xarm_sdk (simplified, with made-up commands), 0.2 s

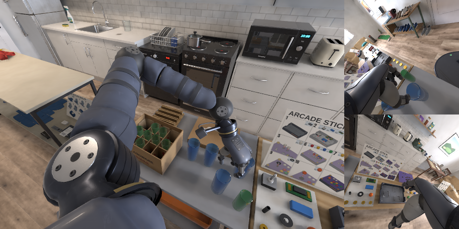R 451 -217 1270, 0 0 -100, 100 0 0, 96, tips 15 -12 123, 21 106 124, 4 106 125, -13 107 122, -28 104 102. L 411 158 989, -1 0 -100, -3 100 0, 28, tips 16 -17 124, 15 -77 126, 7 -43 74, -10 -40 66, -21 -39 59. Base. Head 54 42. Camera 99 68 1473, 43 60 -67, 81 -58 0
right.set_servo_cartesian([450.9, -217.0, 1270.0, -180.0, 0.0, 90.0])
right.set_gripper_position(850)
right.move_thumb(14.9, -12.0, 123.1)
right.move_index(21.1, 105.7, 124.2)
right.move_middle(3.9, 106.3, 125.3)
right.move_ring(-12.5, 106.7, 121.6)
right.move_little(-28.1, 104.4, 102.2)
left.set_servo_cartesian([410.9, 158.1, 989.2, 179.8, -0.3, -178.4])
left.set_gripper_position(251)
left.move_thumb(15.6, -16.5, 124.3)
left.move_index(15.3, -76.6, 125.5)
left.move_middle(6.6, -43.2, 73.9)
left.move_ring(-9.6, -40.0, 65.6)
left.move_little(-21.1, -39.4, 59.3)
base.move(0.0, 0.0, 0.0)
head.move(54.3, 42.0)

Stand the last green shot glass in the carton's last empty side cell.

right.set_servo_cartesian([450.7, -216.9, 1270.2, -180.0, 0.0, 90.0])
left.set_servo_cartesian([418.8, 105.6, 987.6, 180.1, 0.1, -187.2])
left.set_gripper_position(253)
left.move_thumb(15.6, -16.8, 124.2)
left.move_middle(6.6, -43.6, 73.3)
left.move_ring(-9.6, -40.2, 65.4)
left.move_little(-21.7, -39.4, 58.7)
head.move(54.2, 42.0)
